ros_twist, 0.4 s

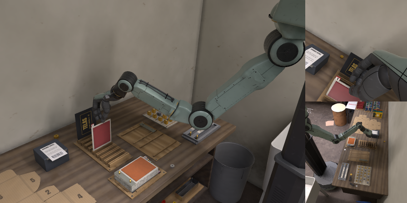R 611 476 195, 2 14 -99, 98 20 5, 8, tips 19 43 149, 31 69 150, 8 70 150, -13 48 80. Base. Camera -426 928 899, 71 -51 -48, -57 -82 3

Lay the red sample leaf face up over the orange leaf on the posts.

twist: {linear: {x: -0.001, y: 0.000, z: -0.073}, angular: {x: 0.00, y: 0.00, z: 0.00}}
gripper: {position: 0.008}
thumb: {thumb_x: 0.000, thumb_y: 0.000, thumb_z: 0.000}
index: {index_x: 0.000, index_y: 0.000, index_z: 0.000}
middle: {middle_x: 0.000, middle_y: 0.000, middle_z: 0.000}
ring: {ring_x: 0.000, ring_y: 0.000, ring_z: 0.000}
cmd_vel: {linear: {x: 0.000, y: 0.000}, angular: {z: 0.000}}
